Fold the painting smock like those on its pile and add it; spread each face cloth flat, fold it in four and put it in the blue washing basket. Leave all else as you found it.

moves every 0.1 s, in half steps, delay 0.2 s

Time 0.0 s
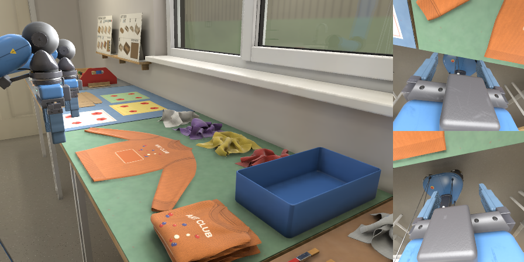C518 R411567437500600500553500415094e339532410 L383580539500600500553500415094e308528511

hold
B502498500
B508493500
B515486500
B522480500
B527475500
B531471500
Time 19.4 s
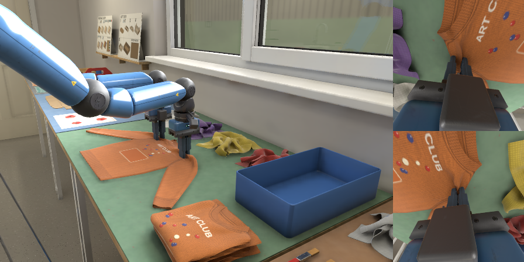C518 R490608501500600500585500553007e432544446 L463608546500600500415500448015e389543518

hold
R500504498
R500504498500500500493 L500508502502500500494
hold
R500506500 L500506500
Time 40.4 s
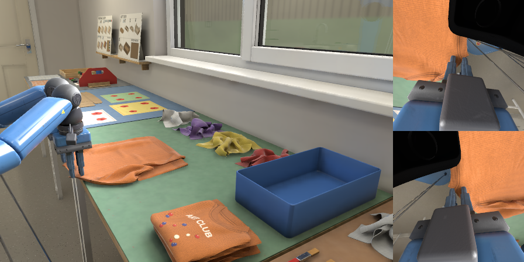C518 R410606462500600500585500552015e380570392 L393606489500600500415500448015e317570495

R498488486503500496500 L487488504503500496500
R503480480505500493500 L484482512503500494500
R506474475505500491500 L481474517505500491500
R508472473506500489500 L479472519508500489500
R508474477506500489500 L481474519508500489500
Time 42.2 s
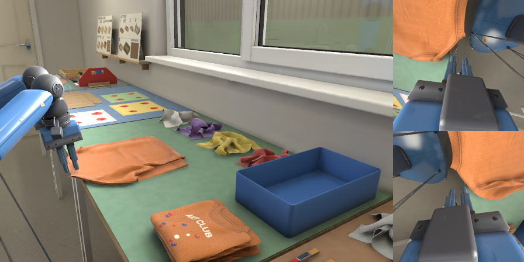C518 R412597454512599507585487552015e376567381 L385597495512599507416514448016e304567496

R528492543500500498500 L505494521491500495500
R532490552503500496512 L506494525488502496503
R537488558503498496500 L508492528486502496500
R539488563503498496505 L509492530487500494504
R540488565503500496500 L509494530487500494500
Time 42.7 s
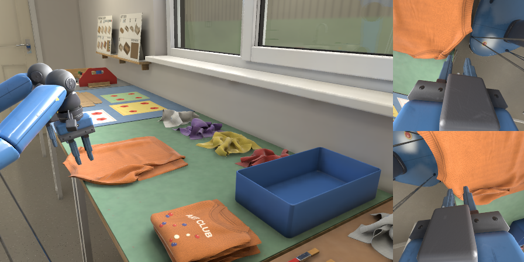C518 R419595465514599508584484551027e380570392 L386596501516599497416512448029e304567491

R540488567503500496503 L510494528487502494503
R538488569503500496500 L512494526487502494500
R536490566 L513496522488500496504
R533494564502500498500 L513496518488500496500
R529496561 L512498516488500496500
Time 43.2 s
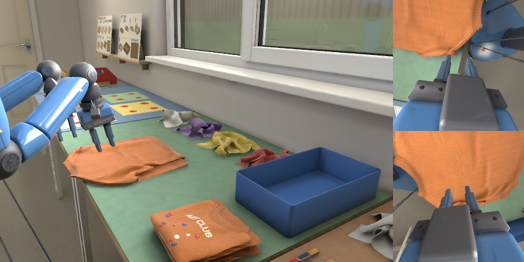C518 R429592482517598510583481552033e389570411 L389594508521597485416510447036e310568486

R523498560 L512498512490500496500
R521500560500500500503 L515500508490502496500
R520502564500500502500 L517502507490502496500
R519504570497500504500 L517502507490500498500
R517504573497500506500 L517504507490500498500
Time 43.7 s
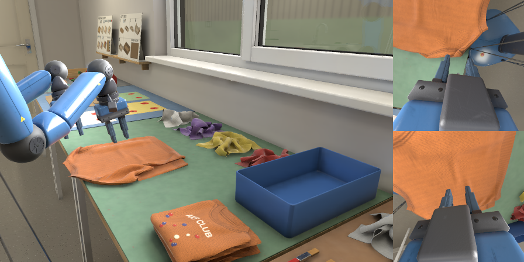C518 R437591501517598510583480551033e396567427 L393594512524594474416507447040e316569487

R517506575497500506500 L519504507488502498500
R515508573497500508500 L517504505488502498500
R513508571497500508500 L517504505490500498500
R514508567497500508500 L515506504492500499500
R512508563497500508500 L516506502492500499500
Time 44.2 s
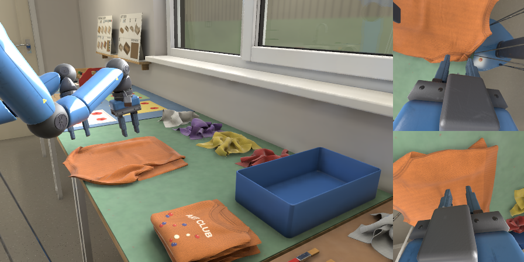C518 R442593521511599507585488552036e404558445 L398595514526590464415503447040e322570490

R511508556497500506500 L512506502492500499500
R509510548497500506500 L510504502494502499500
R507510535497500506500 L508506501
R508508526 L504506501498500500500
R507510517500500502500 L502506500
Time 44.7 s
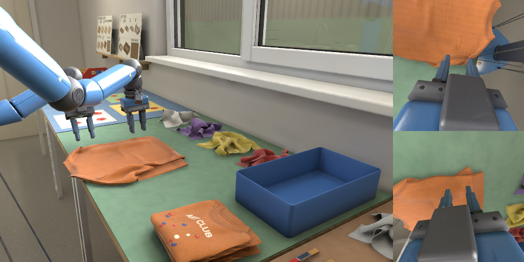C518 R445596537504600502585495552036e410544461 L402597514526587458415500448040e326570493

R506514513499500504500 L500506500
R504516511 L500508500
R505516509500500502500 L500510500
R503516507498500502500 L500508498
R503514505 L498506498
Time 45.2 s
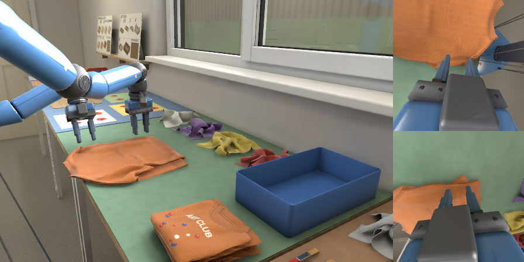C518 R446600541501600501585498552036e413537467 L403599515526587458415500447040e326570493

R501510504500498502500 L498506500
R502506502 L500504500
hold
R500502500
hold
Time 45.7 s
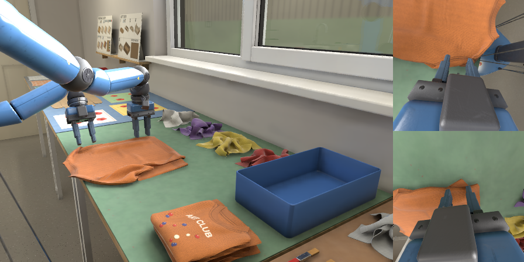C518 R447603543500600500585500553036e415532470 L402600514526587458415500447040e326570492

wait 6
R498502500 L498502500
R498506500 L498506500
R500508500 L498512500
R500508500 L500514500
R500508500 L500512500
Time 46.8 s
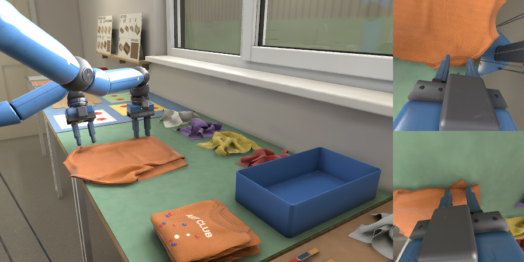C518 R447604543500600500585500553036e415532470 L402601514526587458415500447040e326570492

R500506500 L498510500
R500502500
R500500500
hold
hold
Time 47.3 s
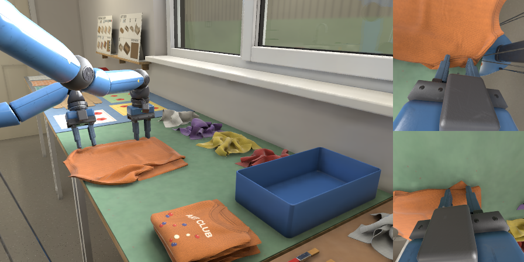C518 R447606543500600500585500553036e415532471 L402604514526587458415500447040e325570492

R500500500 L500500500
R500502500 L502502500
R500504500 L502502498
L500502498
hold
R500502500
R498502500500500500493 L502502500500500500492
